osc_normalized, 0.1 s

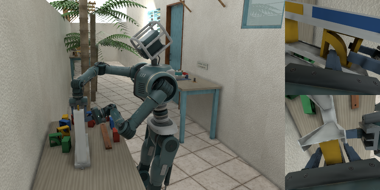R 515 -49 329, 0 1 -100, -100 -1 0, 64. L 496 -72 281, 95 -1 -31, 31 -1 95, 0. Base. Camera 492 1413 865, -25 -93 -27, -96 26 0

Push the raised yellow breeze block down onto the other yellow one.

[0.000, 0.000, 0.090, 0.000, 0.000, 0.000, -0.16, -0.001, 0.002, -0.080, 0.000, 0.000, 0.000, 1.00, 0.000, 0.000, 0.000]
